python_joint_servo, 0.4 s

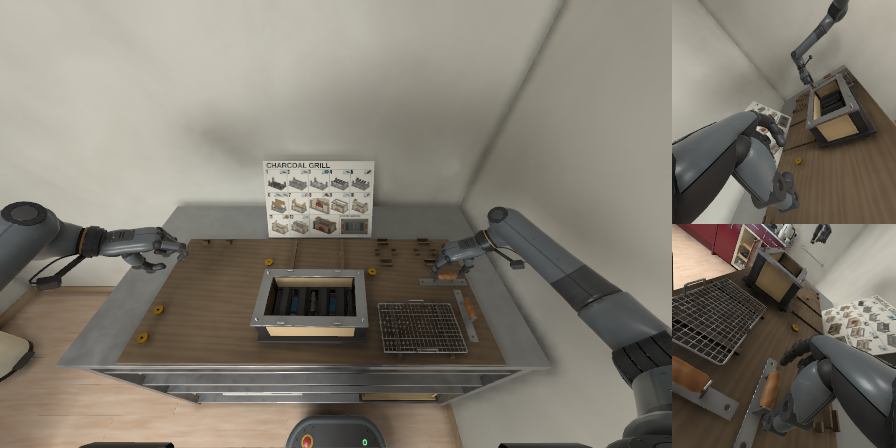R joints 24 58 -25 78 99 -76 -79, 538 -362 75, 1 0 -100, 12 99 0, 50, tips 17 1 124, 28 91 125, 6 44 75, -13 40 67. L joints -12 70 17 102 122 -73 -67, 458 404 231, 13 -28 -95, -40 86 -31, 23, tips 17 -19 108, 26 -73 109, 6 -44 74, -13 -40 66. Torso joints 777. Base. Head 0 45. Camera 131 0 694, 71 0 -71, 0 -100 0
right.servo_j([0.422, 1.005, -0.439, 1.367, 1.721, -1.326, -1.387])
right.gripper.move(0.050)
right.move_thumb(0.017, 0.001, 0.124)
right.move_index(0.028, 0.091, 0.125)
right.move_middle(0.006, 0.044, 0.075)
right.move_ring(-0.013, 0.040, 0.067)
left.servo_j([-0.216, 1.229, 0.300, 1.779, 2.129, -1.277, -1.171])
left.gripper.move(0.023)
left.move_thumb(0.017, -0.019, 0.108)
left.move_index(0.026, -0.073, 0.109)
left.move_middle(0.006, -0.044, 0.074)
left.move_ring(-0.013, -0.040, 0.066)
torso.move(0.777)
base.move(0.000, 0.000, 0.000)
head.move(0.001, 0.787)

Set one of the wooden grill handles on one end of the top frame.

right.servo_j([0.425, 0.959, -0.460, 1.305, 1.697, -1.303, -1.431])
right.gripper.move(0.049)
right.move_ring(-0.013, 0.040, 0.066)
left.servo_j([-0.217, 1.229, 0.301, 1.779, 2.129, -1.277, -1.172])
left.move_index(0.027, -0.073, 0.108)
left.move_ring(-0.013, -0.041, 0.066)
head.move(0.002, 0.789)
